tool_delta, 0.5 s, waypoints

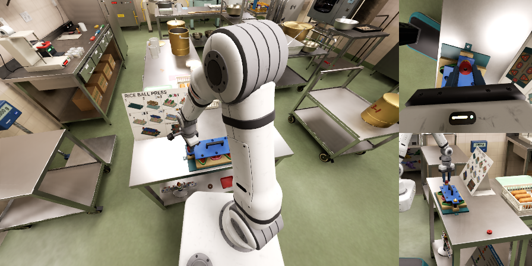R -51 621 396, 0 100 0, -53 0 85, 31. Camera 735, 0 78 62, 100 0 0

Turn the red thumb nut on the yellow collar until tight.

R501499499500500624470
